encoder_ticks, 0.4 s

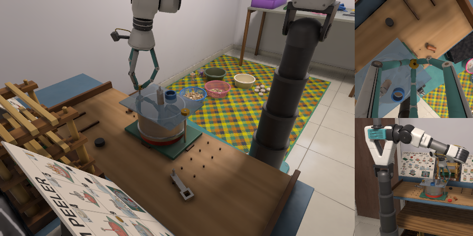R joints 17 69 -42 126 50 -88 -152, 421 -399 182, 9 -15 -98, -93 -36 -3, 19, tips 0 -17 198, 14 7 198, -14 7 198. Torso joints 539. Base. Camera 866 172 567, -60 -53 -60, -65 76 -2
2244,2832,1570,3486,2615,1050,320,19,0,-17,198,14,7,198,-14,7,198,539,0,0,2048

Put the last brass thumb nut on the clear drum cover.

2241,2830,1567,3482,2609,1055,320,5,0,-4,194,-2,-6,190,0,-4,192,539,0,0,2048
